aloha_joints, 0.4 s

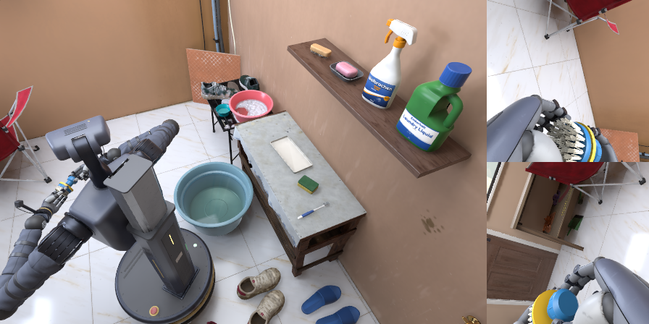R joints 38 62 -66 120 -123 7 -67, 469 -72 730, 1 100 0, 90 -1 -44, 37, tips 15 21 124, 23 73 126, 6 73 125, -10 43 56, -22 42 51. L joints 37 47 -62 120 47 -27 130, 470 -8 729, 0 -100 0, -79 0 62, 68, tips 15 -5 125, 21 -88 125, 4 -88 125, -12 -88 122, -27 -90 109. Torso joints 451. Base. Camera -660 338 1847, 29 -59 -76, -90 -43 -1
[0.654, 0.825, -1.077, 2.102, 0.817, -0.463, 2.276, 0.71, 0.015, -0.005, 0.125, 0.021, -0.088, 0.125, 0.004, -0.088, 0.125, -0.012, -0.088, 0.122, -0.027, -0.090, 0.109, 0.661, 1.082, -1.158, 2.100, -2.147, 0.118, -1.171, 0.38, 0.015, 0.021, 0.124, 0.023, 0.073, 0.126, 0.006, 0.073, 0.125, -0.010, 0.043, 0.056, -0.022, 0.042, 0.051, 0.451, 0.000, 0.000, 0.000]

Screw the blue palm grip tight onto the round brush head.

[0.654, 0.825, -1.077, 2.102, 0.817, -0.462, 2.276, 0.64, 0.015, -0.007, 0.125, 0.021, -0.088, 0.125, 0.004, -0.082, 0.125, -0.012, -0.082, 0.122, -0.027, -0.084, 0.110, 0.661, 1.082, -1.157, 2.100, -2.147, 0.117, -1.171, 0.23, 0.017, 0.042, 0.119, 0.022, 0.062, 0.123, 0.006, 0.064, 0.123, -0.011, 0.042, 0.056, -0.021, 0.041, 0.051, 0.451, 0.000, 0.000, 0.000]
